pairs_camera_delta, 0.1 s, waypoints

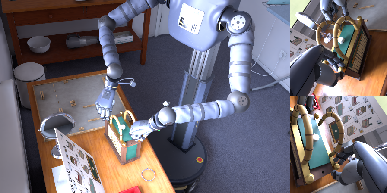R -180 94 1458, -9 74 66, -32 61 -73, 21, tips 15 29 124, 24 65 126, 6 64 125, -10 41 66, -22 39 59. L -26 190 1372, -9 74 67, 96 24 -13, 7, tips 14 -36 123, 25 -59 126, 6 -58 125, -10 -43 56, -22 -41 51. Base. Camera 1202, 9 -74 -67

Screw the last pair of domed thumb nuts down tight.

R: position x=+0 y=+0 z=+1 grip=-3 thumb thumb_x=+0 thumb_y=+2 thumb_z=+0 index index_x=+0 index_y=-4 index_z=+0 middle middle_x=+0 middle_y=-3 middle_z=+0 ring ring_x=+0 ring_y=+0 ring_z=+0 little little_x=+1 little_y=+0 little_z=+0 | L: position x=+0 y=+0 z=-1 rotation rx=+0.0 ry=-0.1 rz=-0.4 grip=-7 thumb thumb_x=+2 thumb_y=-23 thumb_z=-9 index index_x=-3 index_y=+11 index_z=-4 middle middle_x=+0 middle_y=+10 middle_z=-4 ring ring_x=+1 ring_y=+1 ring_z=+1 little little_x=+1 little_y=+1 little_z=+1 | base forward=+0 left=+0 turn_left=+0.0
